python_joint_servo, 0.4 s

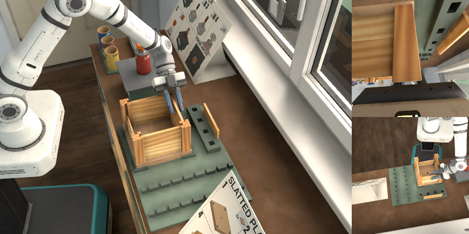R joints -21 38 105 120 -64 -43, 598 25 140, 20 -76 -62, 97 26 0, 24. Torso joints 465. Camera 553 -933 1138, 3 68 -73, 100 -6 -2
arm.servo_j([-0.375, 0.658, 1.825, 2.096, -1.126, -0.744])
arm.gripper.move(0.024)
torso.move(0.465)

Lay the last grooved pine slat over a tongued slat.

arm.servo_j([-0.370, 0.598, 1.758, 2.145, -1.184, -0.865])
